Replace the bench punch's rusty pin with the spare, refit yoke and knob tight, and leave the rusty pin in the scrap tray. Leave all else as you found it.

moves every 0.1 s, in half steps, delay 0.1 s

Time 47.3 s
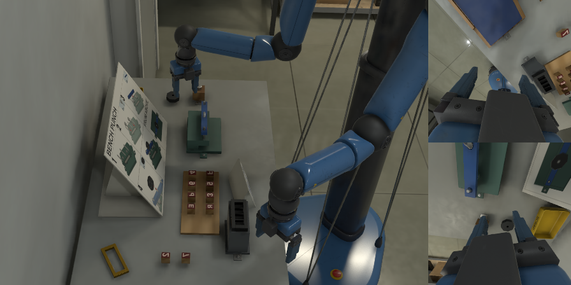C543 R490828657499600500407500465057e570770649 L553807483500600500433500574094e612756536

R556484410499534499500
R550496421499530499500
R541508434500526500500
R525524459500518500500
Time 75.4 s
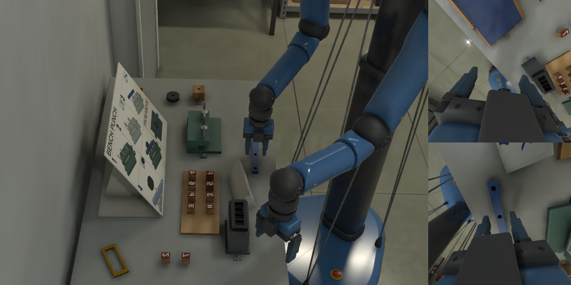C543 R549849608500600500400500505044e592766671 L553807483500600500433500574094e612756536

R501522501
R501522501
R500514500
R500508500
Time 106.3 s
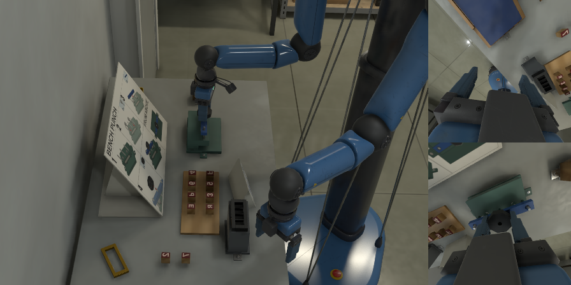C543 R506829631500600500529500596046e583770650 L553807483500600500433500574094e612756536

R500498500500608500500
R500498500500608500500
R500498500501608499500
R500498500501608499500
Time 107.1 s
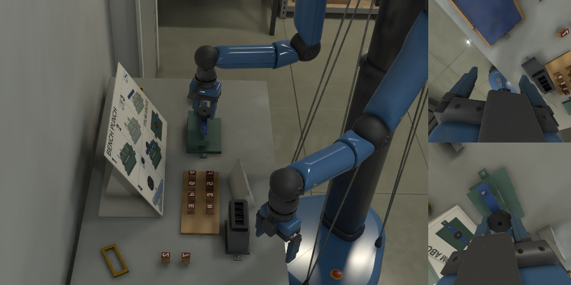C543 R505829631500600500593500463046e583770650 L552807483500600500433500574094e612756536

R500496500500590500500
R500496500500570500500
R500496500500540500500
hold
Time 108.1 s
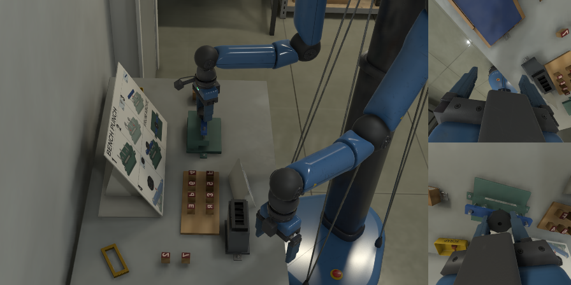C543 R505829631500600500543500410046e583770650 L553807483500600500433500574094e612756536

hold
hold
R503500500499494499500
R503500500500468500500
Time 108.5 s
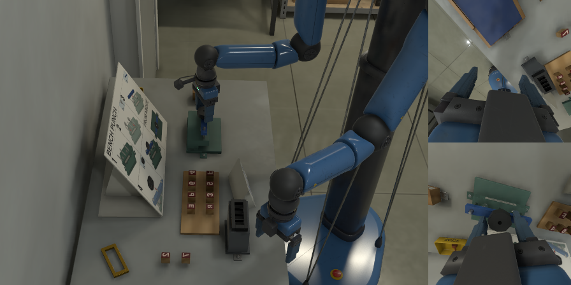C543 R505829631500600500544500410059e583770650 L553807483500600500433500574094e612756536

R500500500500440500500
R500500500500416500500
R501500501500400500500
R501500501500394500500
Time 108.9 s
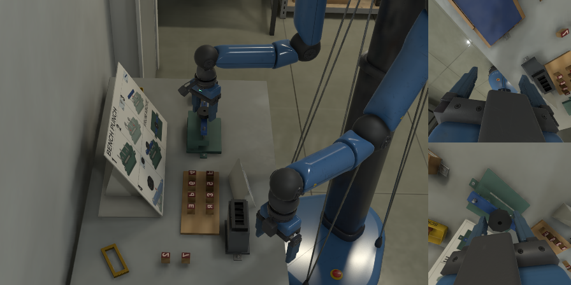C543 R505829631500600500583500444059e583770650 L553807483500600500433500574094e612756536

R500500500500392500500
R500500500500392500500
R500500500500394500500
R500500500500394500500
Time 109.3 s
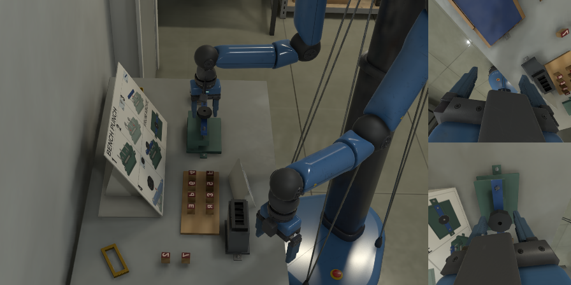C543 R505829631500600500597500523059e583770650 L553807483500600500433500574094e612756536

R500498500500392500500
R500498500500392500500
R500500500500392500500
R500500500500394500500
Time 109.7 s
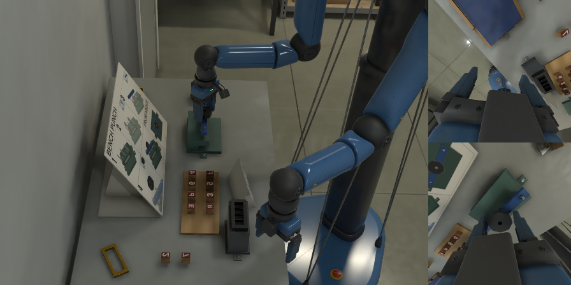C543 R505829631500600500549500587059e583770650 L553807483500600500433500574094e612756536

R500498500500394500500
R500498500500392500500
R500500500500392500500
R501500501500394500500
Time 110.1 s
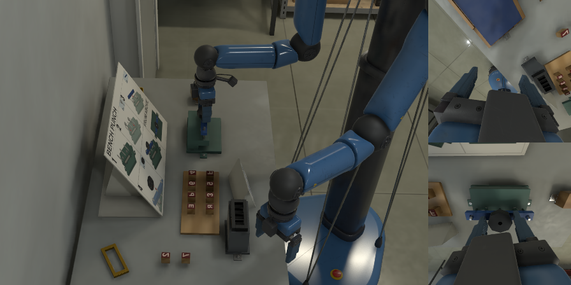C543 R505829631500600500469500595059e583770650 L553807483500600500433500574094e612756536

R501500501500394500500
R500500500500392500500
R500500500500392500500
R500498500500392500500
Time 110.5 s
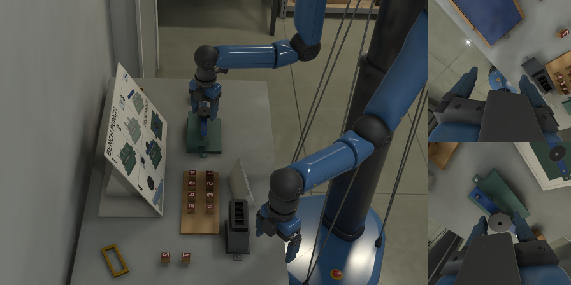C543 R505829631500600500409500542059e583770650 L553807483500600500433500574094e612756536

R500498500500394500500
R500500500500394500500
R500500500500392500500
R500500500500392500500
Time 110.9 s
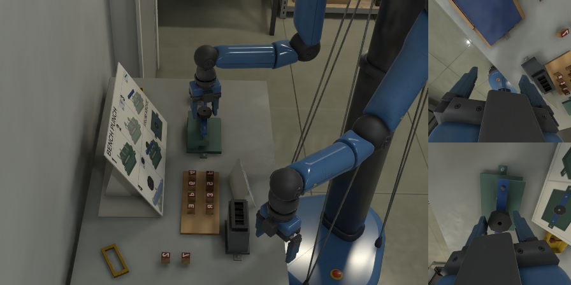C543 R505829631500600500407500462059e583770650 L553807483500600500433500574094e612756536

R500500500500396500500
R500500500499410501500
R500498500499430501500
R501498501500460500500
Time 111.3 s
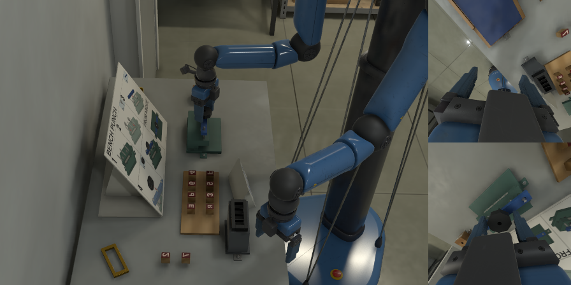C543 R505829631500600500457500410059e583770650 L553807483500600500433500574094e612756536

hold
R500500500
hold
R500500500500500500460
R500500500500500500460
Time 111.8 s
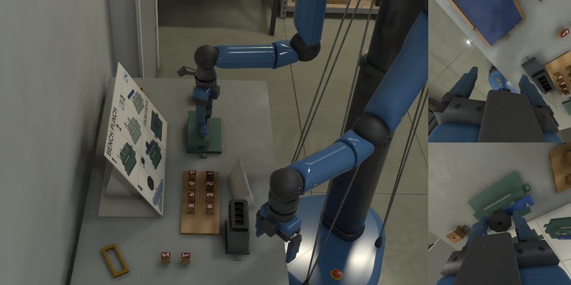C543 R505829631500600500467500406059e583770650 L553807483500600500433500574094e612756536

R500500500500500500460
R500498500500500500460
R500498500500500500490
R500498500500500500490
R500498500500506500490
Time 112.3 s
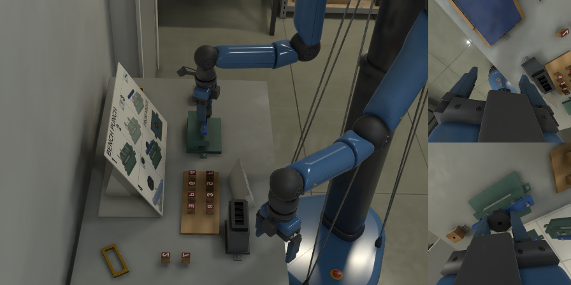C543 R505829631500600500467500406046e583770650 L553807483500600500433500574094e612756536

R500498500500532500500
R500498500500562500500
R500498500500584500500
R500498500500600500500
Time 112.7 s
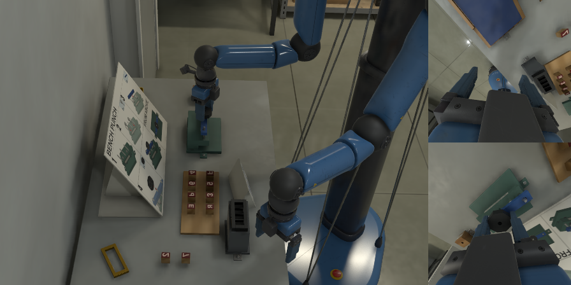C543 R505829631500600500445500417046e583770650 L553807483500600500433500574094e612756536

R500498500500606500500
R500500500500606500500
R500500500500608500500
R500500500500608500500
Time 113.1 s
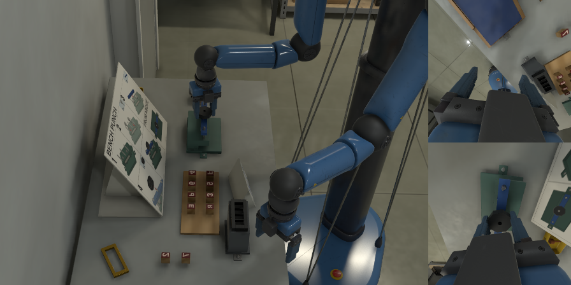C543 R505829631500600500402500480046e583770650 L553807483500600500433500574094e612756536

R500500500500608500500
R500500500500608500500
R500500500500608500500
R500500500500608500500
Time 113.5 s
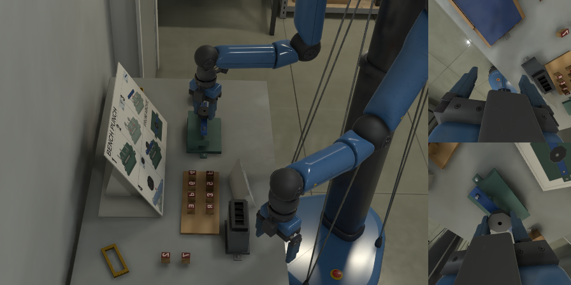C543 R505829631500600500419500559046e583770650 L553807483500600500433500574094e612756536

R500500500501606499500
R500500500501606499500
R500500500500608500500
R500500500500608500500
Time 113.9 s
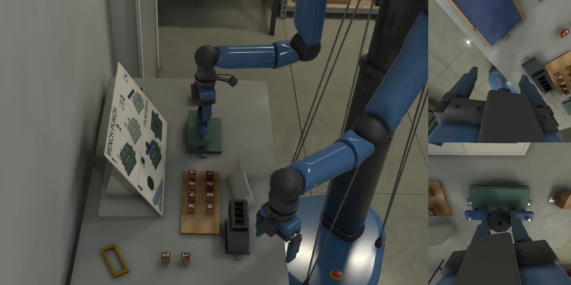C543 R506829631500600500488500599046e583770650 L553807483500600500433500574094e612756536

R500500500501608499500
R500500500500606500500
R500500500500608500500
R500500500500608500500
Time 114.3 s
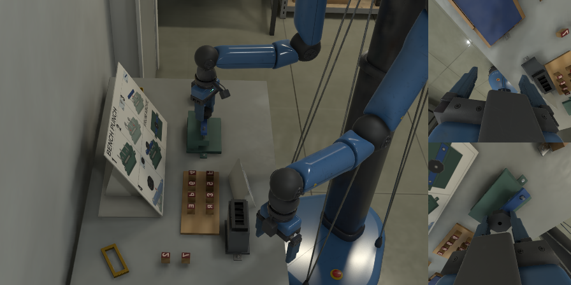C543 R505829631500600500565500576046e583770650 L553807483500600500433500574094e612756536

R500500500500606500500
R500500500500606500500
R500500500500608500500
R500500500500608500500
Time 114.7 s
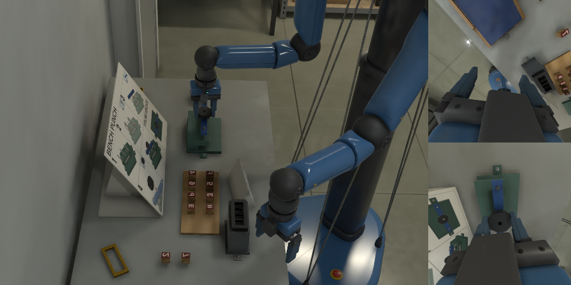C543 R505829631500600500600500504046e583770650 L553807483500600500433500574094e612756536

R500500500500608500500
R500500500500604500500
R500500500500590500500
R500500500500572500500
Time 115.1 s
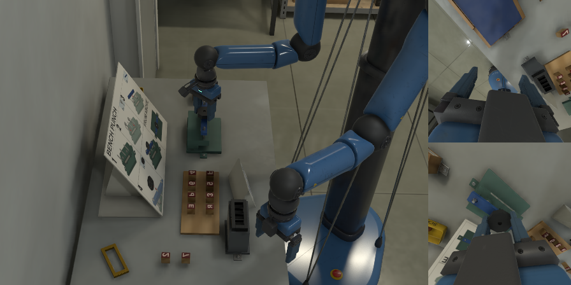C543 R505829631500600500571500430046e583770650 L553807483500600500433500574094e612756536

R500500500500540500500
R500500500500512500500
hold
hold
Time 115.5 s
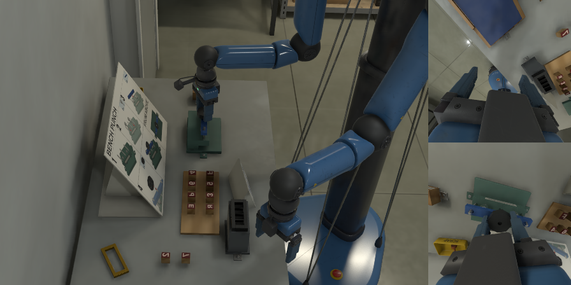C543 R505829631500600500544500410046e583770650 L553807483500600500433500574094e612756536

R500500500500500500513
hold
hold
hold
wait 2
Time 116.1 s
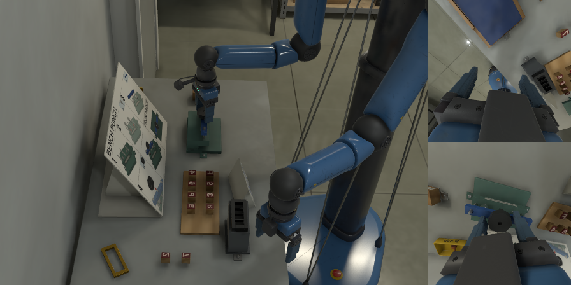C543 R505830631500600500544500410059e583770650 L553807483500600500433500574094e612756536

R500498500500484500500
R500498500500454500500
R500500500500426500500
R501500501500406500500
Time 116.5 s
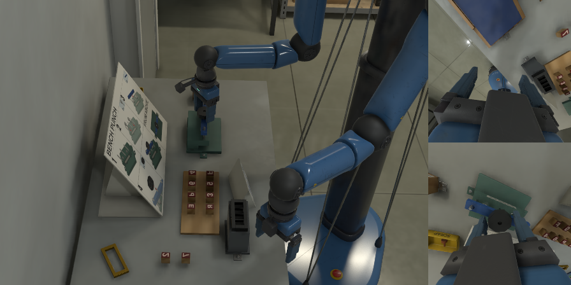C543 R505829631500600500564500423059e583770650 L553807483500600500433500574094e612756536

R501500501500396500500
R500500500500394500500
R500500500500392500500
R500498500499392499500
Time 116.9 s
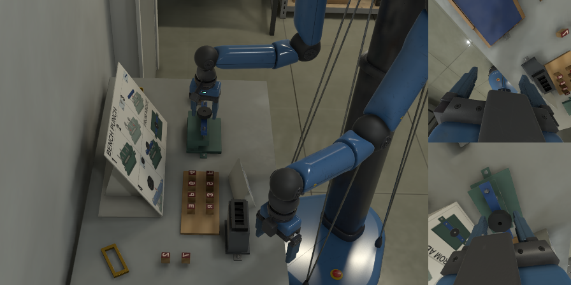C543 R505830631500600500600500491059e583770650 L553807483500600500433500574094e612756536

R500498500499394499500
R500500500500394500500
R500500500500392500500
R500500500500392500500
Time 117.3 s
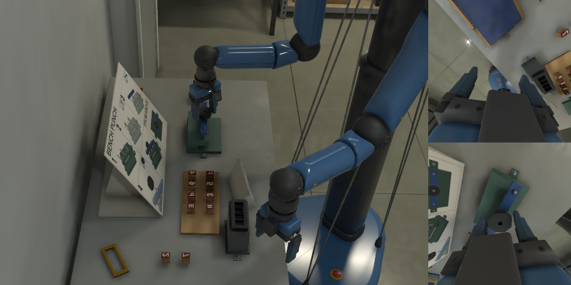C543 R505829631500600500574500568059e583770650 L553807483500600500433500574094e612756536

R500500500500394500500
R503500500500394500500
R501498501500392500500
R500498500500392500500
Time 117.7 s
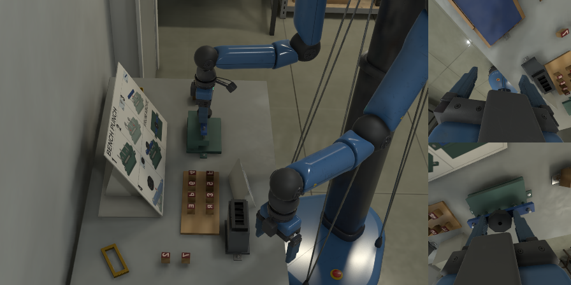C543 R506829631500600500500500600059e583770650 L553807483500600500433500574094e612756536

R500500500500392500500
R500500500500394500500
R500500500500394500500
R500500500500392500500
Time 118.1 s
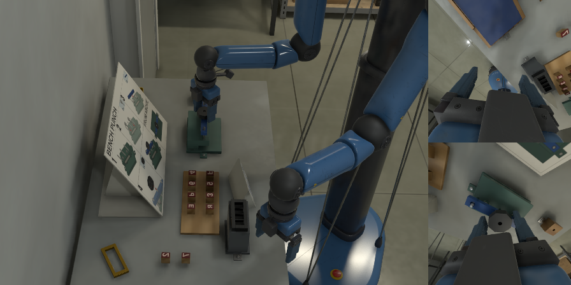C543 R505829631500600500427500568059e583770650 L553807483500600500433500574094e612756536

R500500500500392500500
R500498500500394500500
R500498500500394500500
R500500500500392500500
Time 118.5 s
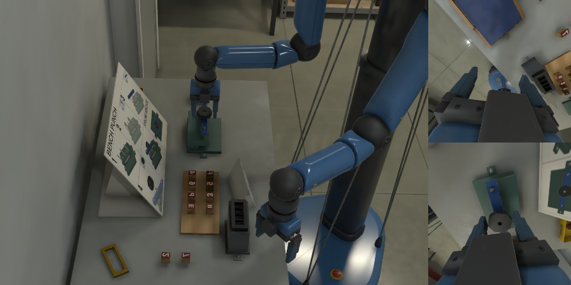C543 R505829631500600500400500492059e583770650 L553807483500600500433500574094e612756536

R500500500500392500500
R500500500500394500500
R500498500500402500500
R501498501500418500500
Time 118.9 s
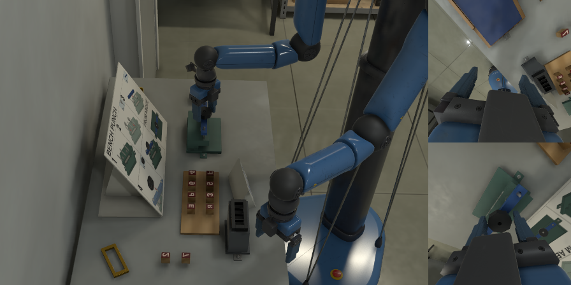C543 R505829631500600500437500422059e583770650 L553807483500600500433500574094e612756536

R501500501500444500500
R500500500500476500500
hold
hold
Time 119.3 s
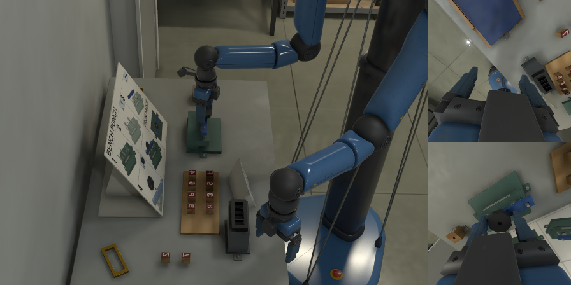C543 R505829631500600500467500406059e583770650 L553807483500600500433500574094e612756536

hold
R500500500500500500460
R500500500500500500460
R500500500500500500460
R501500501500500500460
R500500500499500501460
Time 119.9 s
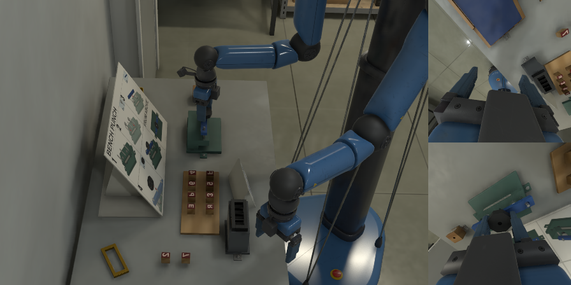C543 R505829631500600500467500406046e583770650 L553807483500600500433500574094e612756536

R500500500499500501490
R500500500499516501490
R500500500499546501490
R500500500499574501500
R500500500499592501500
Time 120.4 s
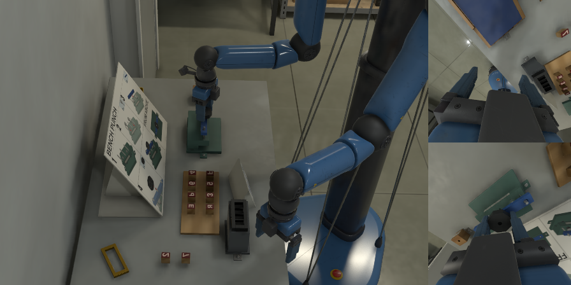C543 R505829631500600500452500412046e583770650 L553807483500600500433500574094e612756536

R500500500499598501500
R500500500499600501500
R500500500499602501500
R500500500501602501500
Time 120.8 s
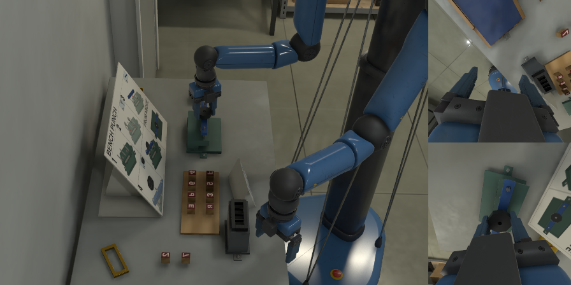C543 R505829631500600500406500467046e583770650 L553807483500600500433500574094e612756536

R500500500501602501500
R500500500501602501500
R500500500501602501500
R500500500501602501500
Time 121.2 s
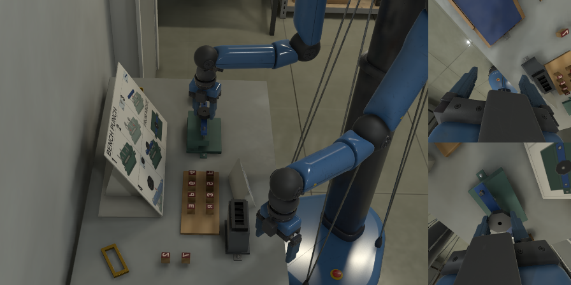C543 R505830631500600500410500544046e583770650 L553807483500600500433500574094e612756536

R500500500501602501500
R500500500501602501500
R500500500501602501500
R500500500503602500500
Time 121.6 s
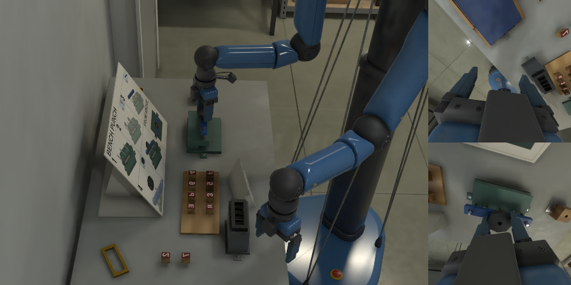C543 R506830631500600499467501594046e583770650 L553807483500600500433500574094e612756536

R500500500503602500500
R500500500501602499500
R500500500501602499500
R500500500501602499500
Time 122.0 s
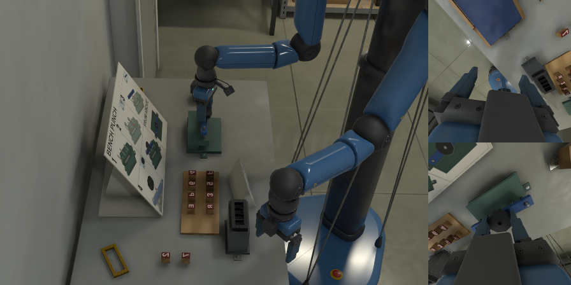C543 R505830631500600499543501590046e583770650 L553807483500600500433500574094e612756536

R500500500501596499500
R500500500501586499500
R500500500501574499500
R500500500501564499500
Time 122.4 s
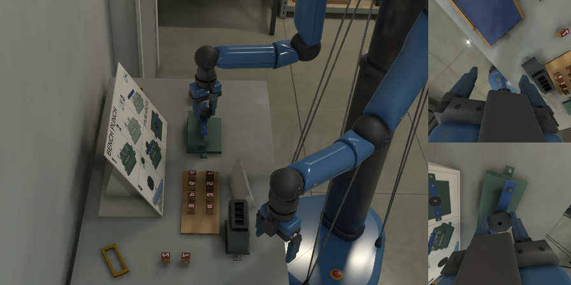C543 R505830631500600499592501539046e583770650 L553807483500600500433500574094e612756536

R500500500501552499500
R500500500501542499500
R500500500501530499500
R500500500499516499500
